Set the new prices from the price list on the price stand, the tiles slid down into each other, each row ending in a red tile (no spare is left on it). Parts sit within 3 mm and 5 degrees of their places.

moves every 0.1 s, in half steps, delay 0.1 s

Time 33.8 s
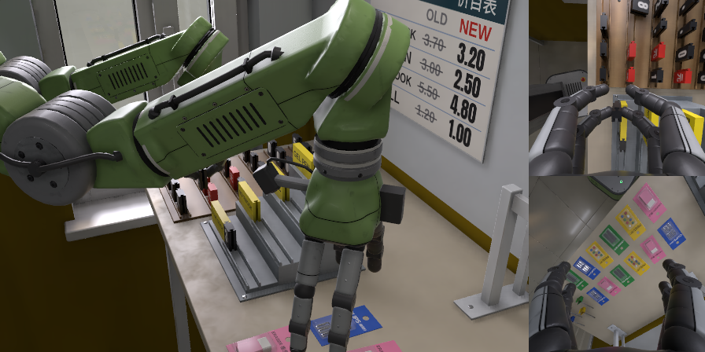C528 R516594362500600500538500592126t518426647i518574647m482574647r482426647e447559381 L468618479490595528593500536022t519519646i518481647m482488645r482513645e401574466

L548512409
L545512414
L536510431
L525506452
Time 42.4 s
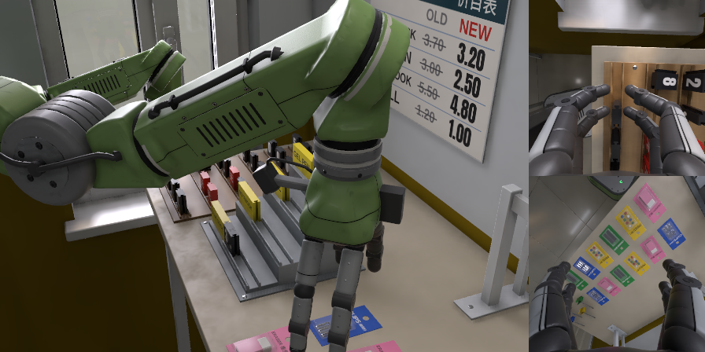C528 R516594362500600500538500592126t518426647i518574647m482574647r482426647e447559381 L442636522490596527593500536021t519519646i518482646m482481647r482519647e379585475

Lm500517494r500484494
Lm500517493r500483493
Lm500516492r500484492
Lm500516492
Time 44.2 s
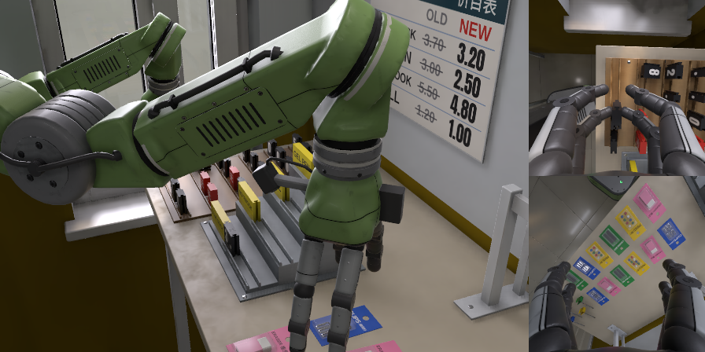C528 R516594362500600500538500592126t518426647i518574647m482574647r482426647e447559381 L447619515490596528593499536023t519519646i518481646m482488645r482513645e383579474

L550488410
L551498409
L552504407
L549508408
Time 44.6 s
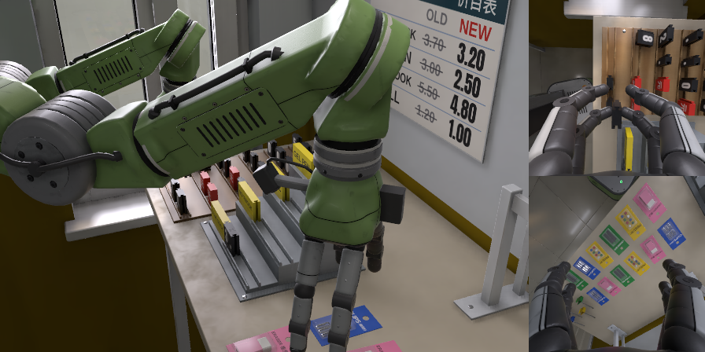C528 R516594362500600500538500592126t518426647i518574647m482574647r482426647e447559381 L458618495490595528593500536023t519519646i518481646m482488645r482513645e391576471

L549508408e546486478
L549506408
L549506408
L551508409
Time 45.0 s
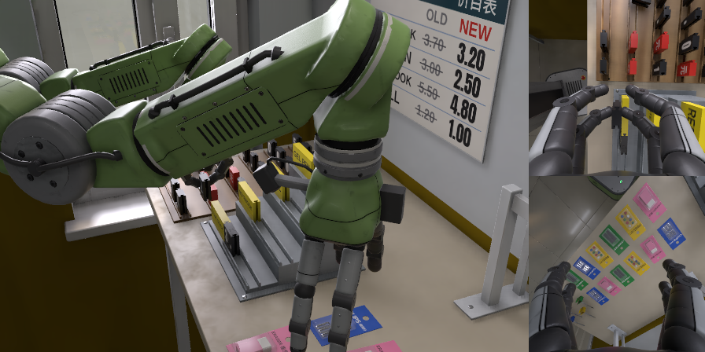C528 R516594362500600500538500592126t518426647i518574647m482574647r482426647e447559381 L469619475489595528593500536023t519519646i518481646m482488645r482513645e402573465

L550506410
L546506415
L535504432
L526502453
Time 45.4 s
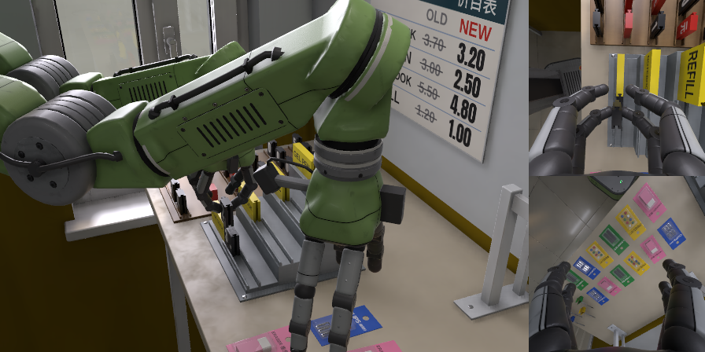C528 R516595362500600500538500592126t518426647i518574647m482574647r482426647e447559381 L480621456489595528593500536023t519519646i518481646m482488645r482513645e413570457

L513502473
L505500489
hold
L497498501
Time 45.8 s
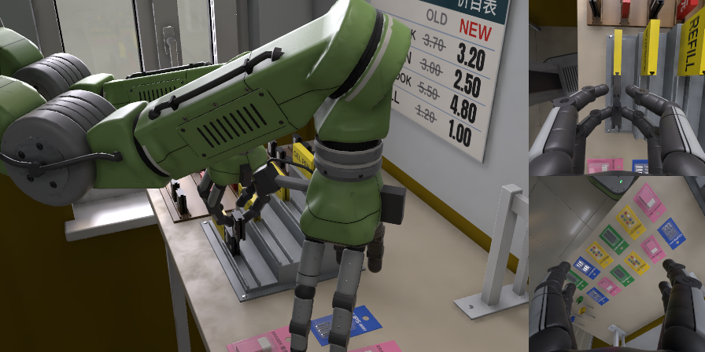C528 R516594362500600500538500592126t518426647i518574647m482574647r482426647e446559381 L483622451489596528593500536023t519519646i518481646m482488645r482513645e416569455

hold
hold
hold
L496500502
L494504506497500501500
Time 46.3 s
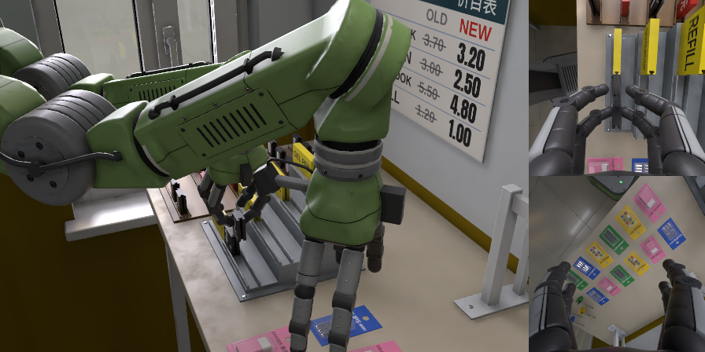C528 R516595362500600500538500592126t518426647i518574647m482574647r482426647e447559381 L483622451490596527593500536023t519519646i518481646m482488645r482513645e416569455

L493506507496500499500
L493508507496500499500
L496506507
L497506505498500499500
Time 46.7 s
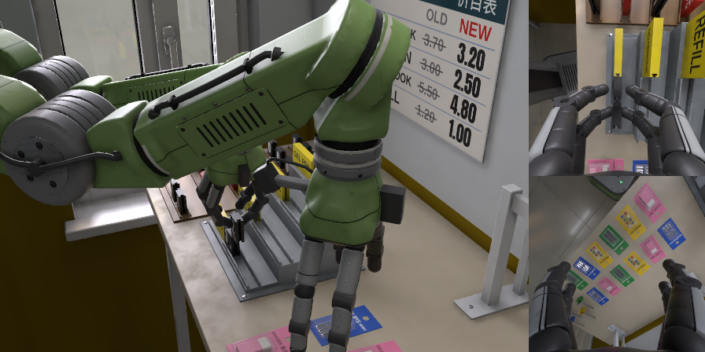C528 R516594362500600500538500592126t518426647i518574647m482574647r482426647e447559381 L482623452490596525593501536023t519519646i518481646m482488645r482513645e415571457

L496506502
L497506501
L497504501
L496504502
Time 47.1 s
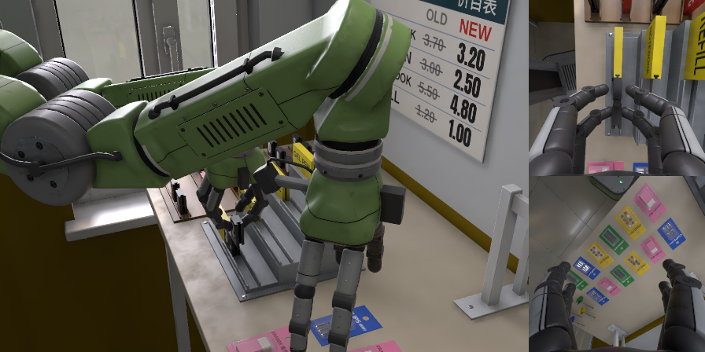C528 R516595362500600500538500592126t518426647i518574647m482574647r482426647e447559381 L482625452490596524593501536023t519519646i518481646m482488645r482513645e414572457

L496506502
L497508501
L497508501
L497508501
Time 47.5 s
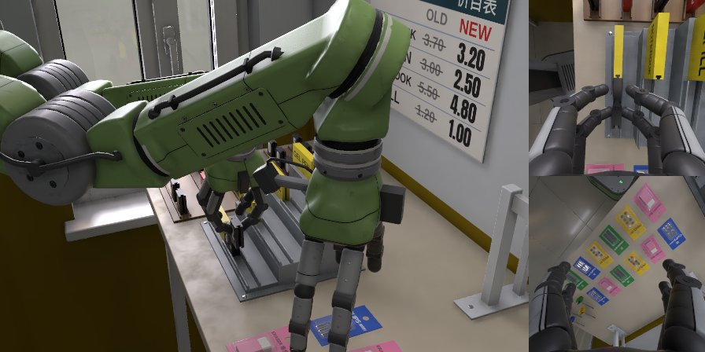C528 R516594362500600500538500592126t518426647i518574647m482574647r482426647e447559381 L482627452490596524593501536023t519519646i518481646m482488645r482513645e414572457

L497510501
L497510501
L497510501
L497510501
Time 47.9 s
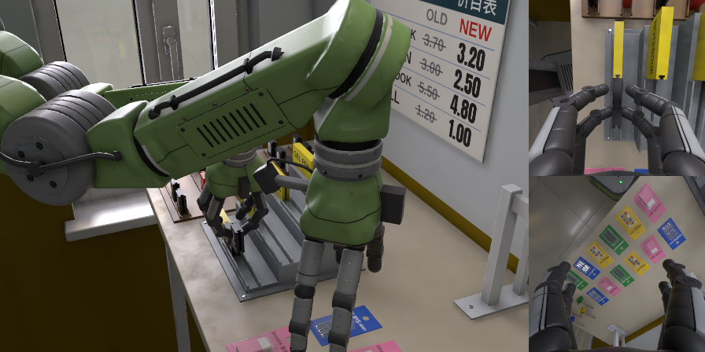C528 R516594362500600500538500592126t518426647i518574647m482574647r482426647e447559381 L482629452490596524593501536023t519519646i518481646m482488645r482513645e414573457

L497510501
L497510501
L497510501
L497510501
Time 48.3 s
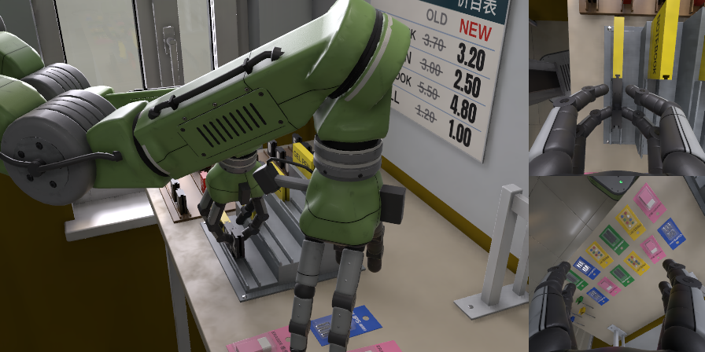C528 R516594362500600500538500592126t518426647i518574647m482574647r482426647e447559381 L482632452490596524593501536023t519519646i518481646m482488645r482513645e414574457

L497508501
L497508501
L497510501
L497510501
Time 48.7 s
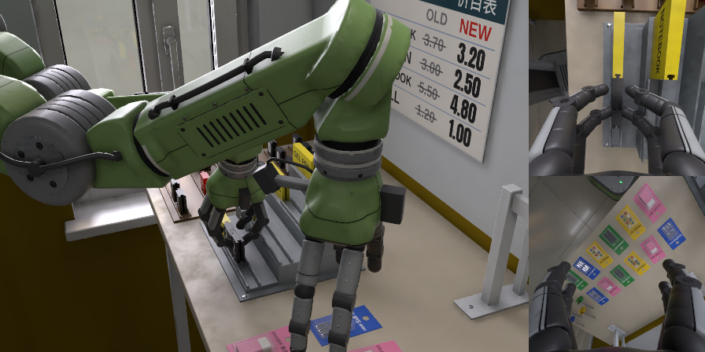C528 R516594362500600500538500592126t518426647i518574647m482574647r482426647e447559381 L482634453490596524593501536023t519519646i518481646m482488645r482513645e414575457

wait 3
Lm500508497r500492497
Lm500501500r500499500
Lt500501500i500499500m500499500r500501500
Lt500502500i500498500m500499500r500501500
Lt500503500i500497500m500498500r500502500
Lt500501500i500498500
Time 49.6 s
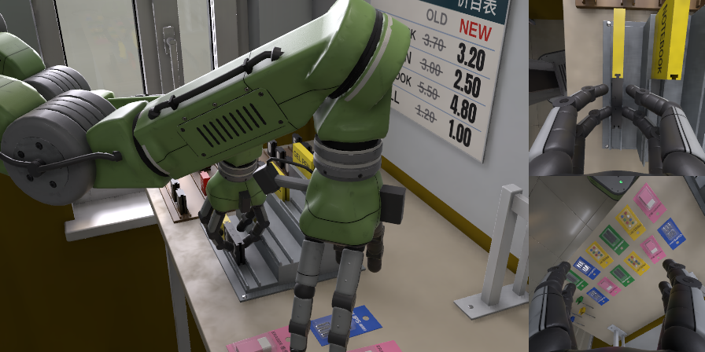C528 R516595362500600500538500592126t518426647i518574647m482574647r482426647e447559381 L482635452490597524593501536025t519521646i518479646m482486645r482515645e414575457

hold
Lm500495500r500504500
L497496501t500501500m500494501r500505501
L497492501r500505501
L496474502m500496501
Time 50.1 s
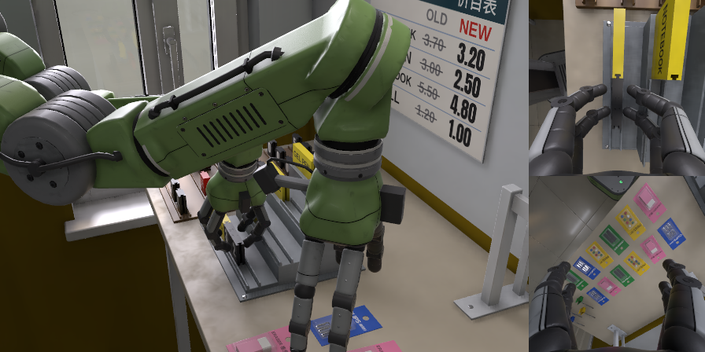C528 R516594362500600500538500592126t518426647i518574647m482574647r482426647e447559381 L482635452490597524593501536028t519522646i518478646m482481646r482519646e414575457

L496450502
L497432515
L499426538502500501500
L500432562
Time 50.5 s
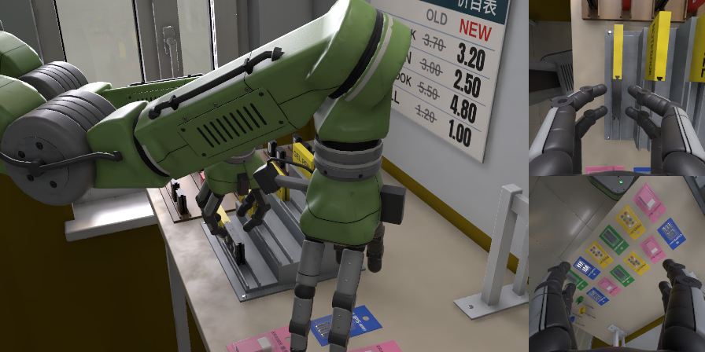C528 R516595362500600500538500592126t518426647i518574647m482574647r482426647e447559381 L482624455491597524593500535028t519522646i518478646m482478646r482521646e413571459

L500446584
L498464597502500501500
L501480604
L504492603503500502500
